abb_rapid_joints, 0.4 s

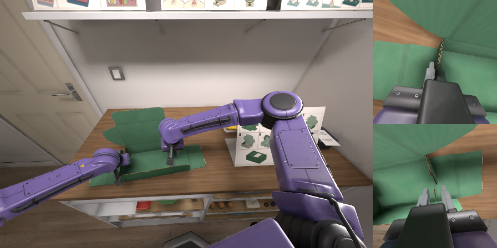R joints 113 29 64 109 -66 -82 109, 487 -77 85, 22 -3 -97, -14 -99 0, 30. L joints 88 51 76 113 -107 -71 85, 553 163 27, 51 -7 -85, -15 -99 0, 7. Torso joints 747. Base. Head -18 43. Camera 127 -27 609, 70 -23 -68, -31 -95 0
T_ROB_R: MoveAbsJ [112.7,29.3,63.9,109.0,-65.5,-81.6,108.8], vmax, fine, tool0;
T_ROB_R: g_MoveTo 30.3;
T_ROB_L: MoveAbsJ [88.3,51.3,75.7,113.1,-106.8,-70.7,85.1], vmax, fine, tool0;
T_ROB_L: g_MoveTo 6.6;
Set_torso [746.9];
Set_base [0.0,0.0,0.0];
Set_head [-18.1,42.9];

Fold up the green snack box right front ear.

T_ROB_R: MoveAbsJ [116.6,44.4,66.5,126.2,-56.0,-81.0,108.0], vmax, fine, tool0;
T_ROB_L: MoveAbsJ [87.3,51.6,75.3,113.1,-109.4,-69.6,86.0], vmax, fine, tool0;
T_ROB_L: g_MoveTo 0.0;
Set_base [0.1,0.0,0.0];
